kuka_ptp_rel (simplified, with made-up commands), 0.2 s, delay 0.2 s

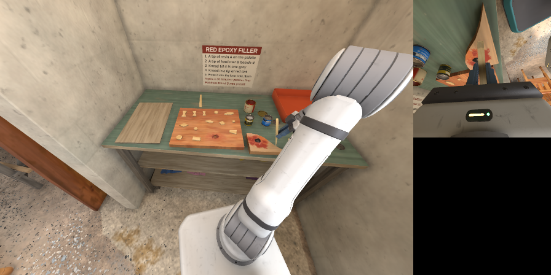R joints 54 23 104 26 67 -128, 405 -327 128, 21 39 -90, -87 49 0, 16. Torso joints 415. Base. Camera 1 134 626, 67 -14 -73, -21 -98 0

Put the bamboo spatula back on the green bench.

PTP_REL {A1 -0.67, A2 1.64, A3 -0.77, A4 -13.81, A5 -6.66, A6 8.45}
GRIP(7.2)
